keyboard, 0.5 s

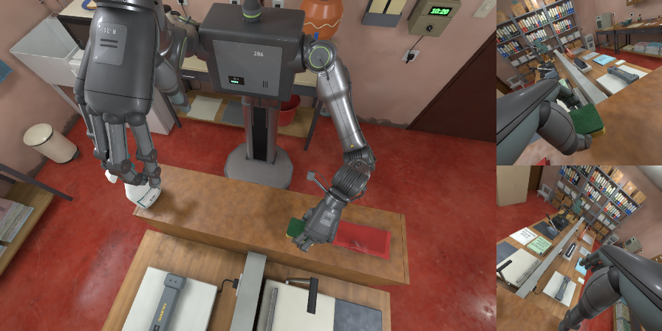R -136 277 199, 0 100 0, -24 0 -97, 114, tips 18 -13 147, 25 124 148, 5 125 149, -15 125 145, -33 123 122. L 138 782 168, -27 96 2, 36 9 93, 52, tips 18 -20 148, 28 -90 150, 7 -89 149, -12 -49 72, -25 -48 65. Camera 860, -4 88 47, 100 5 0

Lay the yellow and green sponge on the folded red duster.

R> a1 L> d118 s12 q2 x14
